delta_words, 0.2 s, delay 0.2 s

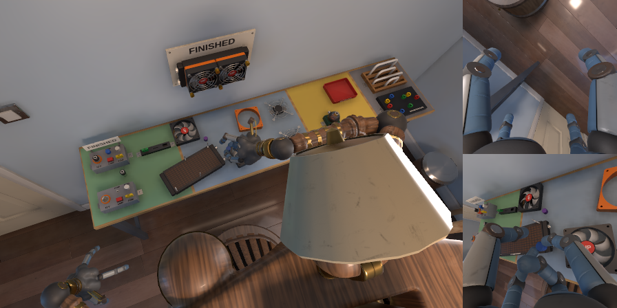R 61 1062 483, -62 72 31, 64 69 -33, 0, tips 0 -45 179, 17 1 179, 0 -26 113, -18 1 179. L -478 1315 -17, 12 97 21, 28 17 -94, 195, tips 0 110 179, 110 0 179, 0 -110 179, -110 0 179. Base. Camera 2048, 6 92 39, 100 -7 0

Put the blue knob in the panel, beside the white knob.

R left 93 up 5 near 35 ccw 1t500500500i494499497m500500500r507500496 L tipaway 0 B500500500
